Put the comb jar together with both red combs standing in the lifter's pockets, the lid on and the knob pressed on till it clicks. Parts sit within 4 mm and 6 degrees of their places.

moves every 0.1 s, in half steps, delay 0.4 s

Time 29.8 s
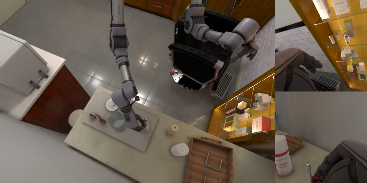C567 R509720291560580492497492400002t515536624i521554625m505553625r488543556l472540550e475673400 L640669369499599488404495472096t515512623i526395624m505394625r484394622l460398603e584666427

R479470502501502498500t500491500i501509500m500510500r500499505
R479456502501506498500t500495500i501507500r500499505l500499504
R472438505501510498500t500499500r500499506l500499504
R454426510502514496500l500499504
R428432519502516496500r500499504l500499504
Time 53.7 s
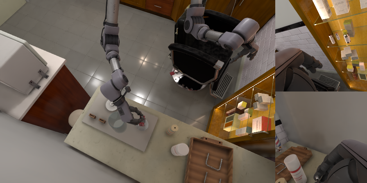C567 R506695297574567499498500400000t515538624i521553625m505552625r488543555l472540551e462673403 L640669369499599488404495472096t515512623i526395624m505394625r484394622l460398603e584666427

R490428502500506500500
R486414502500508500500
R479408502500508500500
R472402503500510500500
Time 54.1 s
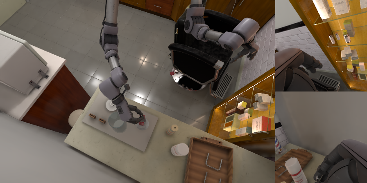C567 R506689297574567498497500400000t515538624i521553625m505552625r488543555l472540551e460673403 L640669369499599488404495472096t515512623i526395624m505394625r484394622l460398603e584666427

R462410503500512500500
R449422501500514500500
R438436501500514500500
R431456502500512500500
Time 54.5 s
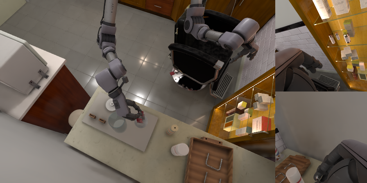C567 R503672297574567493491500400000t515538624i521553625m505552625r488543555l472540551e456671401 L640669369499599488404495472096t515512623i526395624m505394625r484394622l460398603e584666427

R427470503500512500500
R426484500501512498500
R430496500501512498500
R442506498500508500500
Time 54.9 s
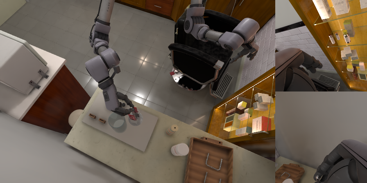C567 R493656297573567486481500402000t515538624i521553625m505552625r488543555l472540551e446665399 L640669369499599488404495472096t515512623i526395624m505394625r484394622l460398603e584666427

R452508499500506500500
R468508499500504500500
R478506499500504500500
R489504500
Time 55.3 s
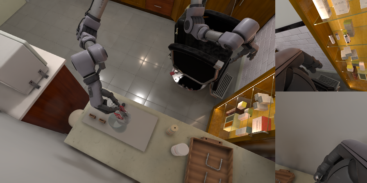C567 R478652297572567480473500404000t515538624i521553625m505552625r488543555l472540551e431658403 L640669369499599488404495472096t515512623i526395624m505394625r484394622l460398603e584666427

hold
hold
hold
R498502499
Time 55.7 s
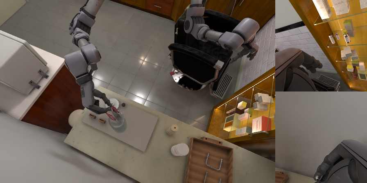C567 R470654297571567478470500405000t515538624i521553625m505552625r488543555l472540551e424654406 L640669369499599488404495472096t515512623i526395624m505394625r484394622l460398603e584666427

R495504496
R495508496
R495508498
R495512498
